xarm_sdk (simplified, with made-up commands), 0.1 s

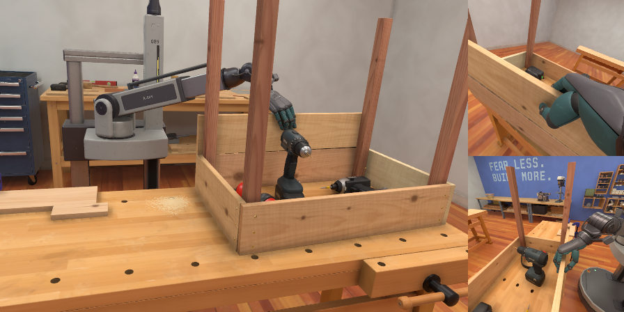R 512 597 231, -3 40 -92, 97 24 7, 11, tips 19 47 116, 21 74 124, 4 71 125, -13 68 120, -27 67 108. Camera 1712 -1 508, -91 30 -30, 30 95 7
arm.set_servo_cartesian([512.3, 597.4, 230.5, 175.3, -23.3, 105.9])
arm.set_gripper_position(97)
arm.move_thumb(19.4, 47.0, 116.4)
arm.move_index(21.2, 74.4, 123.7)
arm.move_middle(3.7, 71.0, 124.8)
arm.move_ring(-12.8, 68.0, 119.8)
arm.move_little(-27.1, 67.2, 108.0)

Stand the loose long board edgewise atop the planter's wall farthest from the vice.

arm.set_servo_cartesian([513.4, 596.6, 226.3, 175.2, -23.2, 105.8])
arm.set_gripper_position(1)
arm.move_thumb(21.2, 72.2, 97.5)
arm.move_index(21.2, 60.8, 121.8)
arm.move_middle(4.3, 62.0, 122.4)
arm.move_ring(-12.8, 64.4, 119.4)
arm.move_little(-27.0, 67.1, 108.0)
